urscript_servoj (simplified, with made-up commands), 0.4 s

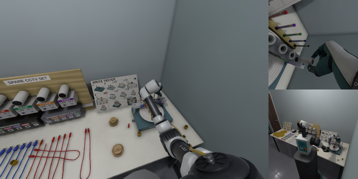R joints 27 21 84 -22 -81 0, 514 -507 209, -21 -58 -79, 94 -35 0, 10, tips 15 30 124, 15 65 125, 7 45 63, -10 42 56, -22 41 51. Torso joints 421. Base. Camera 71 -44 736, 70 -35 -62, -45 -89 0
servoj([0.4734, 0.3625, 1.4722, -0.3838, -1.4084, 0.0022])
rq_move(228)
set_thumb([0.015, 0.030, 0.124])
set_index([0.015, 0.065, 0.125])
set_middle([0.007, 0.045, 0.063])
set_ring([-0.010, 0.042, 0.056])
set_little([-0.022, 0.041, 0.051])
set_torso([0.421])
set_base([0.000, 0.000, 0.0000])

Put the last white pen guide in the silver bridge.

servoj([0.4619, 0.3415, 1.4553, -0.4116, -1.3904, 0.0113])
rq_move(255)
set_thumb([0.016, 0.041, 0.121])
set_index([0.017, 0.054, 0.122])
set_middle([0.007, 0.045, 0.062])
set_ring([-0.010, 0.042, 0.057])
set_little([-0.021, 0.041, 0.051])
set_base([0.000, 0.000, -0.0004])
